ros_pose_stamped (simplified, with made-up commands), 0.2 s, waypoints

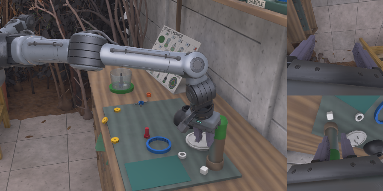R -109 -856 147, 24 -18 -95, 59 81 0, 29. L 666 -11 140, 0 0 -100, 0 100 0, 94. Base. Camera -934 -679 716, 89 2 -45, 3 -100 0
right_pose: {position: {x: -0.1092, y: -0.8557, z: 0.1465}, orientation: {x: 0.308, y: 0.939, z: -0.047, w: 0.144}}
right_gripper: {position: 0.0292}
left_pose: {position: {x: 0.6659, y: -0.0111, z: 0.1403}, orientation: {x: 0.000, y: -1.000, z: 0.000, w: 0.000}}
left_gripper: {position: 0.0940}
base: {forward: 0.0000, left: 0.0000, turn_left: 0.000}

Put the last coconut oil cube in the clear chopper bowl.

right_pose: {position: {x: -0.1189, y: -0.8660, z: 0.1015}, orientation: {x: 0.348, y: 0.925, z: -0.055, w: 0.145}}
left_pose: {position: {x: 0.6660, y: -0.0111, z: 0.1404}, orientation: {x: 0.000, y: -1.000, z: 0.000, w: 0.000}}
base: {forward: -0.0005, left: -0.0002, turn_left: 0.000}
